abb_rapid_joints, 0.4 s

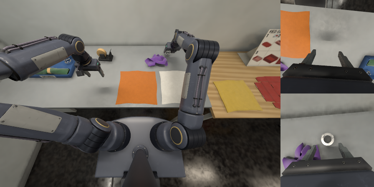R joints -6 56 -21 55 1 39 -8, 741 -259 918, 49 1 -87, 1 -100 0, 76. L joints 53 12 59 107 -34 66 18, 408 279 1015, 9 0 -100, 0 100 0, 76. Torso joints 495. Base. Head 0 63. Camera 37 0 1488, 45 0 -89, 0 -100 0
T_ROB_R: MoveAbsJ [-5.8,56.5,-20.5,55.2,1.2,38.9,-7.9], vmax, fine, tool0;
T_ROB_R: g_MoveTo 75.7;
T_ROB_L: MoveAbsJ [52.6,11.9,58.6,107.4,-33.9,66.3,17.8], vmax, fine, tool0;
T_ROB_L: g_MoveTo 76.1;
Set_torso [494.5];
Set_base [0.0,0.0,0.0];
Set_head [-0.1,63.0];

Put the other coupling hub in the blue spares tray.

T_ROB_R: MoveAbsJ [-4.3,60.7,-20.1,50.3,1.4,39.5,-7.7], vmax, fine, tool0;
T_ROB_L: MoveAbsJ [52.6,11.9,58.6,107.4,-33.9,66.4,17.9], vmax, fine, tool0;
Set_base [0.0,-0.2,0.0];
